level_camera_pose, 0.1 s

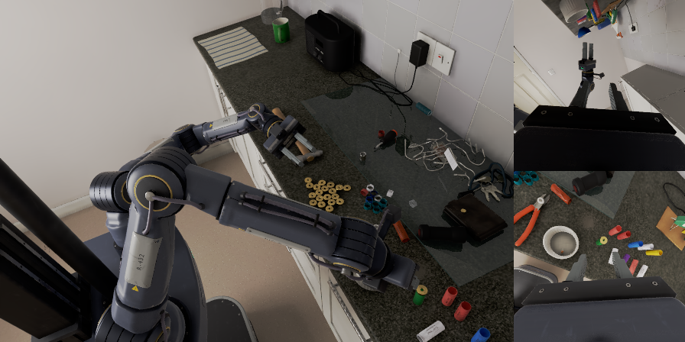R 171 694 327, 46 88 14, 74 -30 -60, 48. L 17 634 645, 51 -5 -86, 74 -48 46, 36. Camera 844, -12 72 69, 99 17 0
R543673332546588514574470440048 L504659411551495414574452546036

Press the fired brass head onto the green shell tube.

R540671331553584513564470429053 L504659411551496414574451546036
